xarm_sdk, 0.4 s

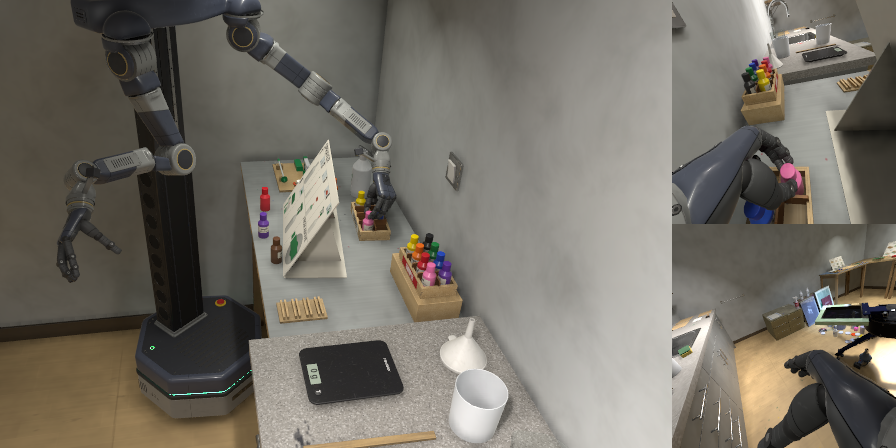R 358 -560 240, 76 7 -64, 9 -100 0, 96, tips 15 -12 123, 21 106 124, 4 106 125, -13 107 122, -28 104 102. L 583 275 89, -16 -37 -91, -92 39 0, 18, tips 15 -28 124, 24 -62 126, 6 -62 125, -10 -41 66, -21 -39 60. Base. Camera 1420 -1107 1067, -48 69 -54, 79 61 6
right.set_servo_cartesian([358.3, -560.0, 240.4, 179.9, -50.0, 5.2])
right.set_gripper_position(850)
right.move_thumb(15.0, -12.1, 123.1)
right.move_index(21.1, 105.7, 124.2)
right.move_middle(4.0, 106.3, 125.3)
right.move_ring(-12.5, 106.7, 121.6)
right.move_little(-28.1, 104.4, 102.2)
left.set_servo_cartesian([582.6, 275.3, 89.0, 180.0, -23.9, -113.0])
left.set_gripper_position(161)
left.move_thumb(15.1, -28.5, 124.5)
left.move_index(24.0, -61.9, 125.5)
left.move_middle(6.3, -61.6, 125.4)
left.move_ring(-9.8, -40.7, 65.9)
left.move_little(-21.1, -39.4, 59.5)
base.move(0.0, 0.0, 0.0)

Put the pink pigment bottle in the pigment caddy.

right.set_servo_cartesian([358.4, -559.8, 240.5, 180.0, -50.0, 5.1])
right.move_thumb(14.9, -12.0, 123.1)
left.set_servo_cartesian([582.6, 275.1, 89.6, 179.9, -23.9, -113.0])
left.set_gripper_position(10)
left.move_thumb(16.2, -44.1, 119.9)
left.move_index(22.8, -56.2, 123.4)
left.move_middle(6.4, -55.1, 122.6)
left.move_ring(-9.7, -40.6, 60.8)
left.move_little(-20.1, -39.5, 56.2)
base.move(0.1, -0.1, 0.0)
